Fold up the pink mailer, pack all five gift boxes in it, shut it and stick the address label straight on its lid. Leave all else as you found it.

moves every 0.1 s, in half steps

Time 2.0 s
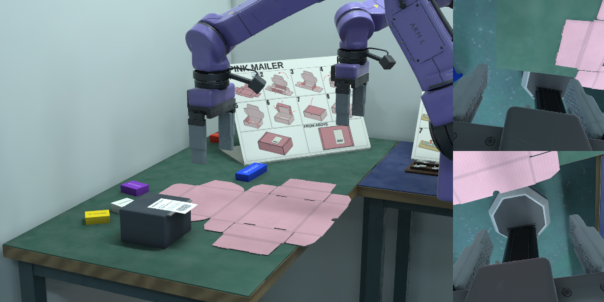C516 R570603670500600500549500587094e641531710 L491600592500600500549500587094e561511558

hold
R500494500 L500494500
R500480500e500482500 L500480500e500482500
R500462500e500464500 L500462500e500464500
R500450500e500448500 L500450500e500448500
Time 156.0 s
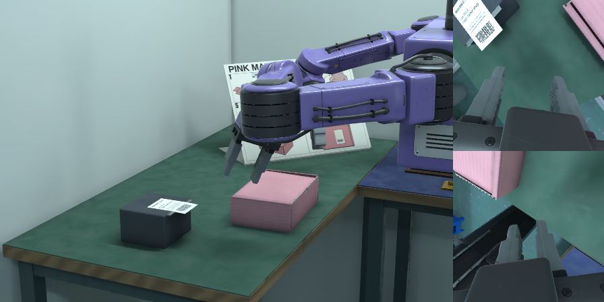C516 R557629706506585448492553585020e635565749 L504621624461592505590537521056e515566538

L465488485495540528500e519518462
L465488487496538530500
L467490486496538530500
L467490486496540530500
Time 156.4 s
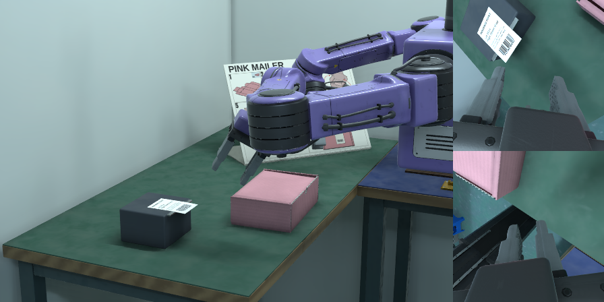C516 R557629706506585448492553585020e635565749 L498619622448585513585552500056e518569531

L465494487493540529500
L462496490495540528500
L459502493495540528500
L455512496495538528500
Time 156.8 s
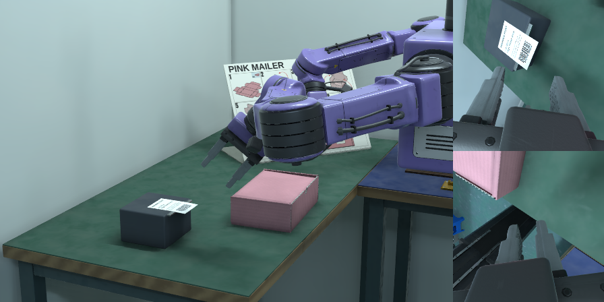C516 R557629706506585448492553585020e635565749 L492618620440576523574565480056e523570523

L451530503498528521500
L451546511497518513500
L466544511
hold
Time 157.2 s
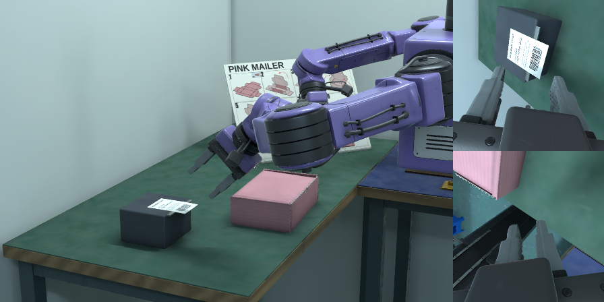C516 R557629706506585448492553585020e635565749 L484624621436571530564571470056e524572522

hold
L500502500
hold
hold
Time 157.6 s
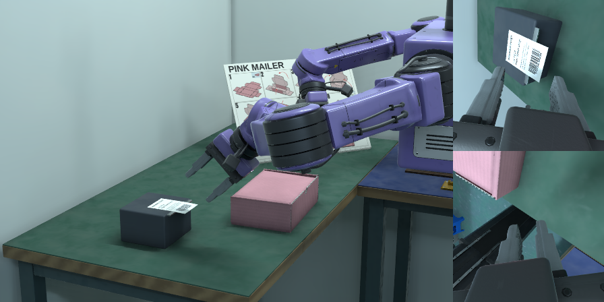C516 R557629706506585448492553585020e635565749 L484625621436571530564571469056e524572522

R500500500 L477528508e494516510
L457552518
L448562522502500499500
L454552521
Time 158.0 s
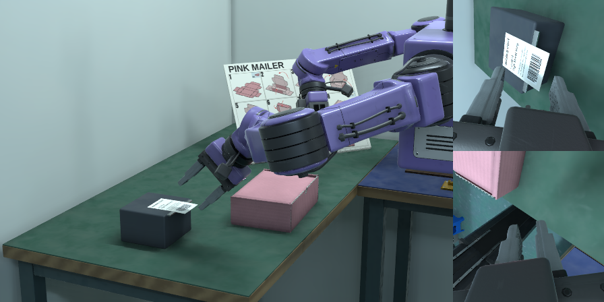C516 R557629706506585448492553585020e635565749 L479631623436571530564571470056e522575525

L471532514
hold
hold
L500500500
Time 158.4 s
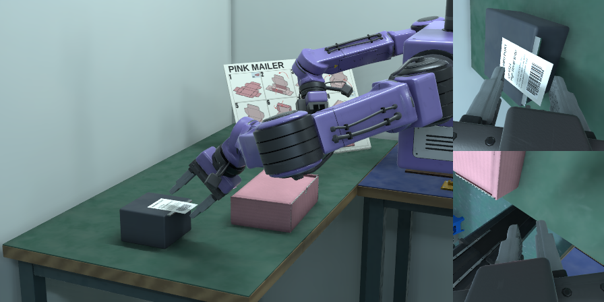C516 R557629706506585448492553585020e635565749 L475635625436571531564571470056e521576527

hold
L500500500500500500460
L500500500500500500460
L500500500500500500460
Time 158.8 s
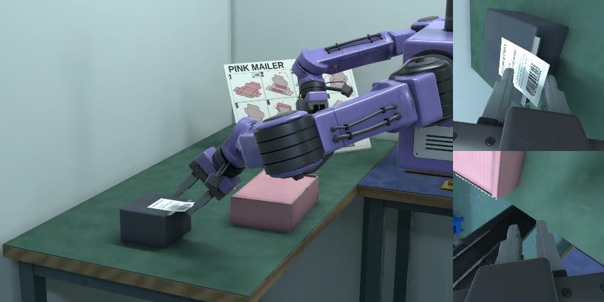C516 R557629706506585448492553585020e635565749 L475636625436571531564571470020e521576527

L500500500500500500480
L500500500
hold
hold
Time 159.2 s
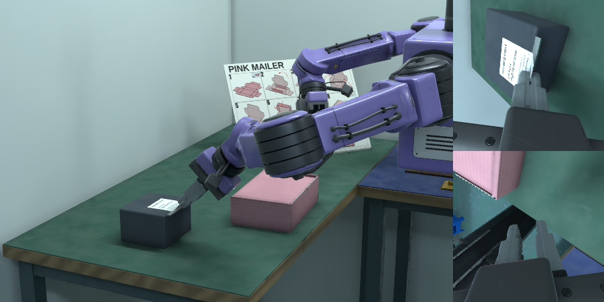C516 R557629706506585448492553585020e635565749 L475635625436571531564571470000e521576527

hold
L502494499
L505482496
L522448490
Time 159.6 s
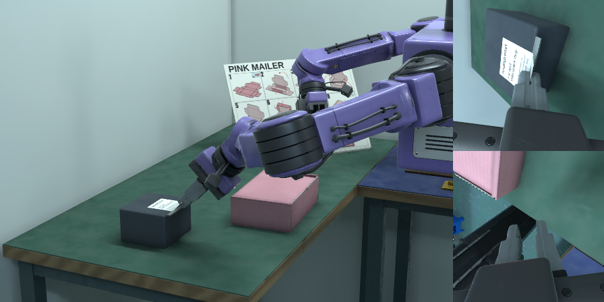C516 R557629706506585448492553585020e635565749 L475635625436571531564571470000e521576527

L541416483
L564398483e517470471
L578404491500498500500
L591430523
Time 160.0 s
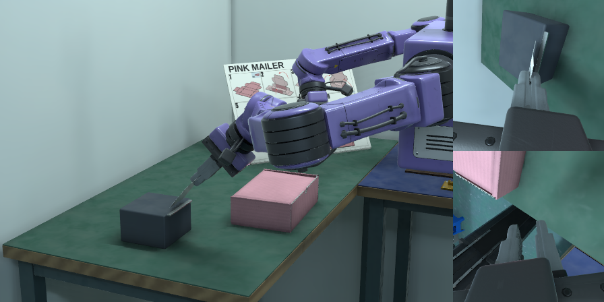C516 R557629706506585448492553585020e635565749 L484620623436570531564571470000e523571522

L596458555
L597482583498498501500e444508600
L595496596498496501500e440512628
L594502603e446516643
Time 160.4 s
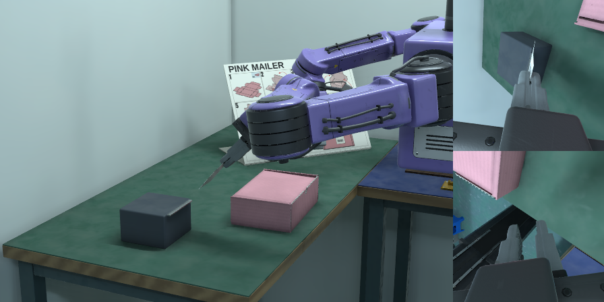C516 R557629706506585448492553585020e635565749 L499615633436571530564571471000e516571535

L592502603e459512652
L594502603500498500500e472512657
L594504603e485504658
L594506601500498500500e499504658
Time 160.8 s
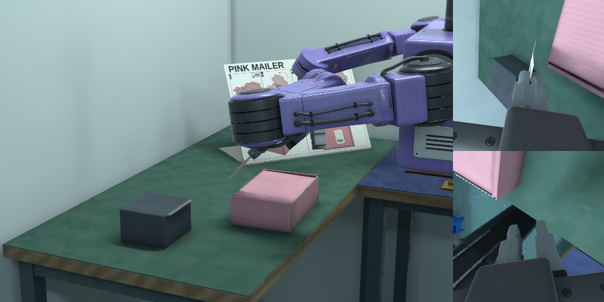C516 R557629706506585448492553585020e635565749 L514616650435571528565571472000e511573560

L589510598500498500500e511504648
L573524578e517512616
L552538552e517518576
L528534526e513520540
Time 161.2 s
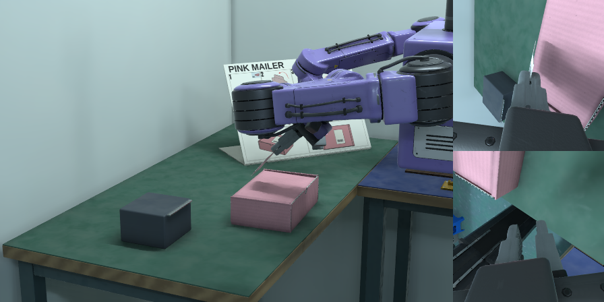C516 R557629706506585448492553585020e635565749 L527619664435571527565571472000e513575581

L511522511502500499500e507512517
hold
hold
hold
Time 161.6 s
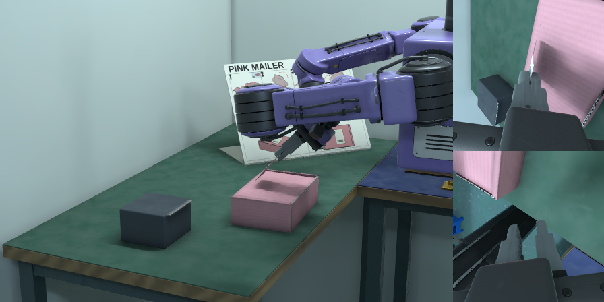C516 R557629706506585448492553585020e635565749 L528622665435571528565571473000e514576584

hold
L498510499
L497522497
L501530496
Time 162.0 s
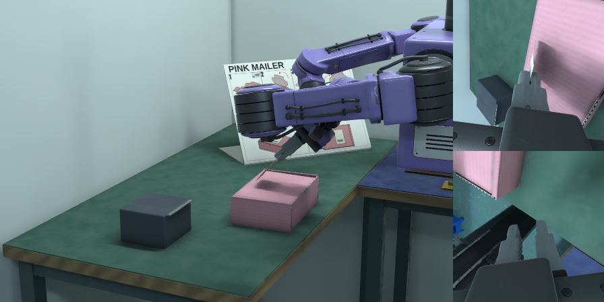C516 R557629706506585448492553585020e635565749 L528623665435571528565571473000e514577583

L509532495
L517532493e505520505
L521534492e505522505
L520538490e507526504
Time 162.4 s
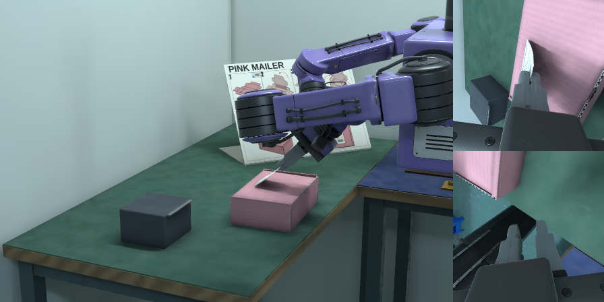C516 R557629706506585448492553585020e635565749 L530628665435571528565571473000e514579584

L518542491
L513540494
L510536497
L506524498
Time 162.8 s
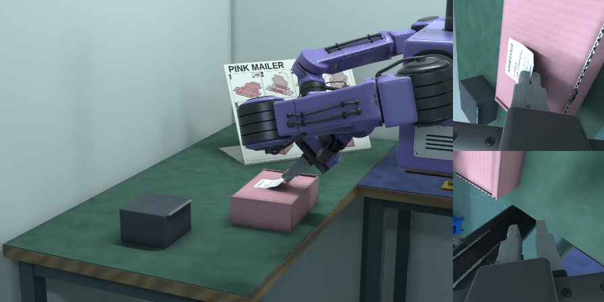C516 R557629706506585448492553585020e635565749 L533635663435571528565571473000e515583584

hold
hold
hold
hold
